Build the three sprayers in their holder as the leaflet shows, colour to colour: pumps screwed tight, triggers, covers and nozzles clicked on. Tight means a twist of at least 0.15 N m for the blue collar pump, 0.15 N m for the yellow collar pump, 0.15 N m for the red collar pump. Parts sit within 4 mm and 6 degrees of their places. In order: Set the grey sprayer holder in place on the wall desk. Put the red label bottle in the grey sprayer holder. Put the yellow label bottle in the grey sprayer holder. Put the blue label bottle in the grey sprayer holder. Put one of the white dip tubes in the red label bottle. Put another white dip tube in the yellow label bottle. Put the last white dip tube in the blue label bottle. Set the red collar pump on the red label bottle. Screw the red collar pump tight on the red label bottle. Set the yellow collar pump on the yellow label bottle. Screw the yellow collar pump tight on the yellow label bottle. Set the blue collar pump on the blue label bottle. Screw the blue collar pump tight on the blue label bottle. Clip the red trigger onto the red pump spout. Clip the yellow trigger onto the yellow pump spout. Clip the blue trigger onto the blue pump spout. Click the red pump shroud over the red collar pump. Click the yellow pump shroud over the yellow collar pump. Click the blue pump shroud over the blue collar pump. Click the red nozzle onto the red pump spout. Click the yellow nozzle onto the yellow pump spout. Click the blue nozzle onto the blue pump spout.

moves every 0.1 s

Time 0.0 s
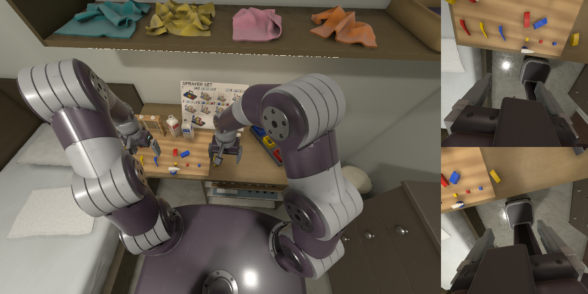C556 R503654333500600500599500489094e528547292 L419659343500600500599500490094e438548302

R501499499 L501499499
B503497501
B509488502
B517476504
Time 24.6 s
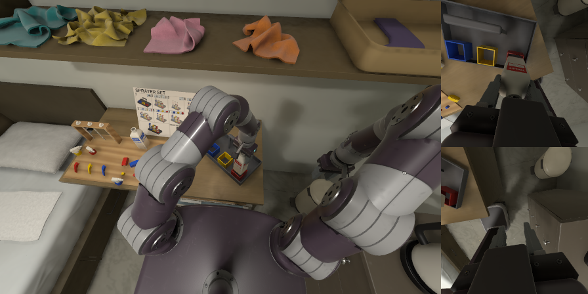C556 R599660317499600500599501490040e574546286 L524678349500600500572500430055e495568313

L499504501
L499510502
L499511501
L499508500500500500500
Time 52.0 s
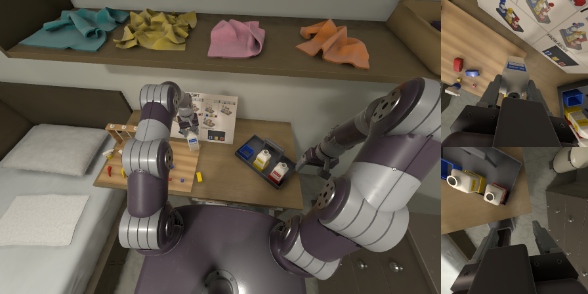C556 R592661322499600501599501484075e571546288 L459685389500600500596500528055e458582336

R531498482499494499500 L519497497500494499500
R517498490 L509498498500497499500
hold
hold
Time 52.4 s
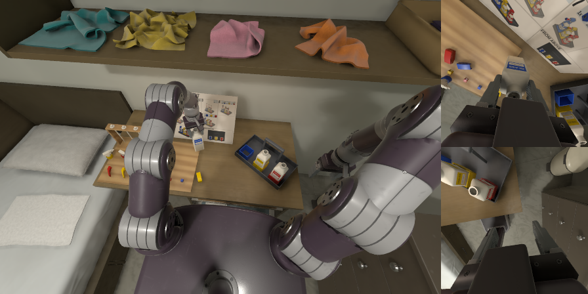C556 R600660318499600500599501489075e575547286 L464685389500600500594500534055e460581336

R499499499500500499500
hold
hold
L500499499
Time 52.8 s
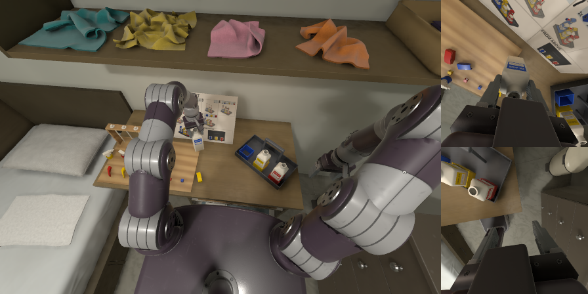C556 R600660317500600500599500489075e575547286 L464685388500600500594500534055e461581336

R499500500 L499499499
hold
hold
L499499499
hold
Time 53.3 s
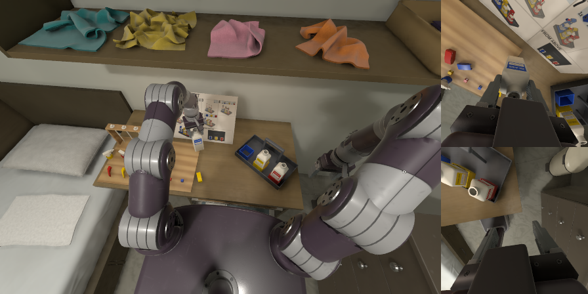C556 R600660318500600500599500489075e575547286 L464685388500600500594500534055e461581336

hold
B500496500
B500485500
B499470501
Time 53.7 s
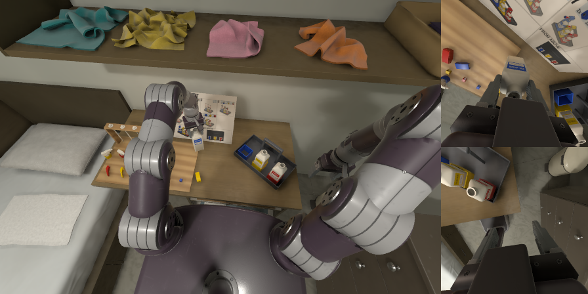C556 R601660318501600500599499489075e576547286 L465685388501600500594499534055e462581336

B499457502
B499449501
B499446501
B499450501
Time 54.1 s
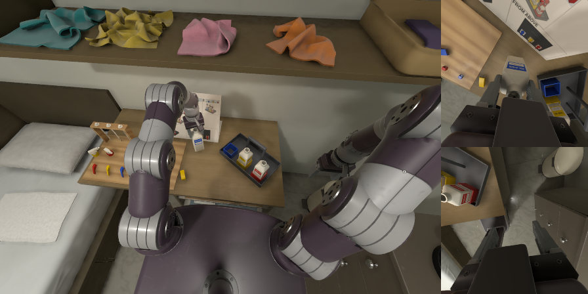C556 R599661318500600500599500489075e571547287 L464685389500600500594500534055e456581336

L496500500 B500460501
B500473501
hold
hold
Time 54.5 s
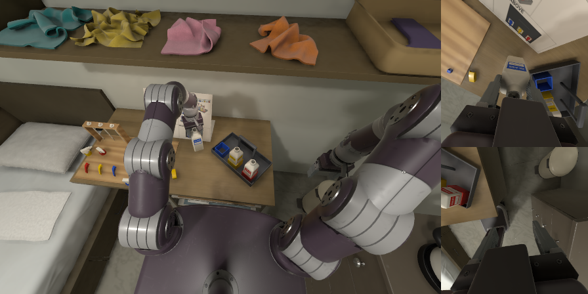C556 R598661318500600500599500489075e572547287 L462685389500600500594500534055e458582336

hold
hold
hold
hold
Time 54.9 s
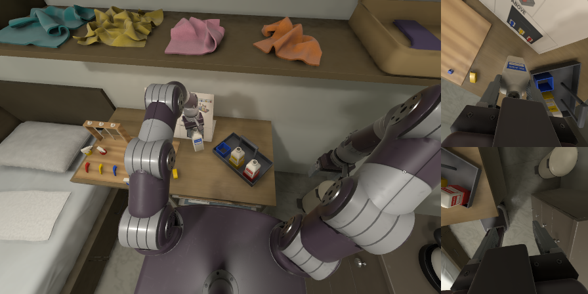C556 R600660318500600500599500489075e575547286 L464685389500600500594500534055e461582336

hold
hold
hold
L513495497500495500500
